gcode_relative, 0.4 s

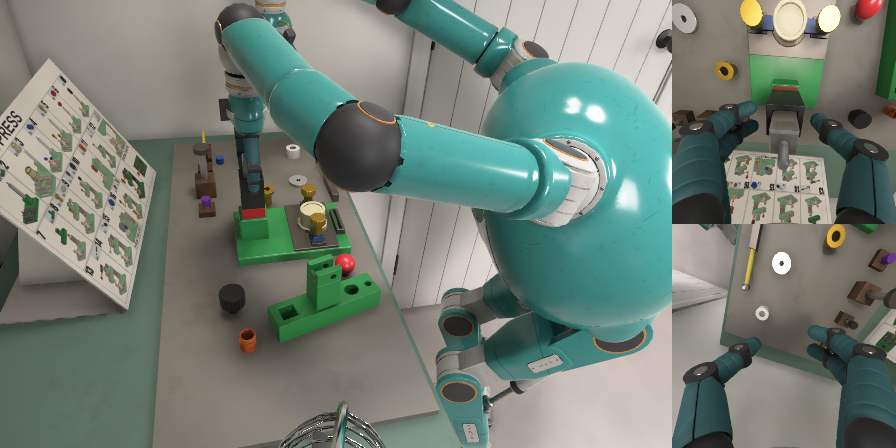R 605 -72 207, 0 -1 -100, 65 76 0, 51, tips 0 -35 145, 12 34 146, -12 34 146. L 552 203 159, 0 -1 -100, -44 90 -1, 58, tips 0 38 145, 12 -37 147, -12 -37 146. Base. Camera 279 871 599, 14 -78 -61, -97 -22 5

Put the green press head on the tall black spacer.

T2 G91 G1 X-9.0 Y8.3 Z70.8 A0.5 B0.0 C0.5 S59.1
